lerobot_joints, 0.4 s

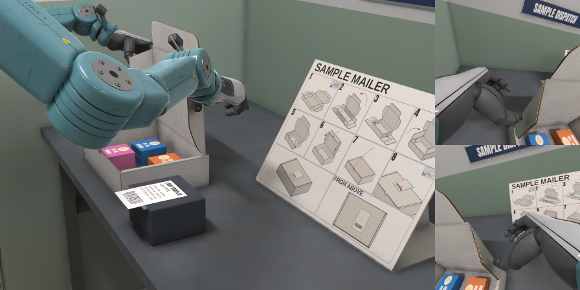R joints 36 46 -47 97 40 -33 83, 565 -179 194, 22 74 -63, 94 -34 -8, 50, tips 15 15 124, 21 79 125, 4 79 125. L joints 47 26 -29 58 81 -51 12, 629 177 196, -5 -77 -63, -100 0 7, 50, tips 15 -14 124, 21 -79 125, 4 -79 125. Torso joints 371. Base. Camera -106 -1061 533, 57 74 -36, 79 -61 0
{"right_j1.pos": 35.6, "right_j2.pos": 45.5, "right_j3.pos": -46.5, "right_j4.pos": 96.6, "right_j5.pos": 39.9, "right_j6.pos": -33.2, "right_j7.pos": 82.7, "right_grip.pos": 52, "right_thumb_x.pos": 15.3, "right_thumb_y.pos": 14.5, "right_thumb_z.pos": 124.2, "right_index_x.pos": 21.0, "right_index_y.pos": 79.3, "right_index_z.pos": 125.4, "right_middle_x.pos": 3.8, "right_middle_y.pos": 79.0, "right_middle_z.pos": 124.9, "left_j1.pos": 46.8, "left_j2.pos": 25.8, "left_j3.pos": -28.8, "left_j4.pos": 58.5, "left_j5.pos": 80.8, "left_j6.pos": -50.6, "left_j7.pos": 12.1, "left_grip.pos": 52, "left_thumb_x.pos": 15.4, "left_thumb_y.pos": -13.9, "left_thumb_z.pos": 124.0, "left_index_x.pos": 21.3, "left_index_y.pos": -79.4, "left_index_z.pos": 125.2, "left_middle_x.pos": 3.7, "left_middle_y.pos": -78.8, "left_middle_z.pos": 125.0, "t1.pos": 371.2, "forward.pos": 0.0, "left.pos": 0.0, "turn_left.pos": 0.0}

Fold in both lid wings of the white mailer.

{"right_j1.pos": 34.5, "right_j2.pos": 40.6, "right_j3.pos": -45.7, "right_j4.pos": 98.5, "right_j5.pos": 33.4, "right_j6.pos": -37.6, "right_j7.pos": 86.0, "right_grip.pos": 51, "right_thumb_x.pos": 15.3, "right_thumb_y.pos": 14.5, "right_thumb_z.pos": 124.2, "right_index_x.pos": 21.0, "right_index_y.pos": 79.4, "right_index_z.pos": 125.4, "right_middle_x.pos": 4.2, "right_middle_y.pos": 79.2, "right_middle_z.pos": 124.8, "left_j1.pos": 42.9, "left_j2.pos": 26.3, "left_j3.pos": -31.0, "left_j4.pos": 68.3, "left_j5.pos": 74.8, "left_j6.pos": -48.0, "left_j7.pos": 21.9, "left_grip.pos": 52, "left_thumb_x.pos": 15.5, "left_thumb_y.pos": -13.9, "left_thumb_z.pos": 124.0, "left_index_x.pos": 21.7, "left_index_y.pos": -78.7, "left_index_z.pos": 124.9, "left_middle_x.pos": 3.7, "left_middle_y.pos": -78.9, "left_middle_z.pos": 125.0, "t1.pos": 371.2, "forward.pos": 0.0, "left.pos": 0.0, "turn_left.pos": 0.0}
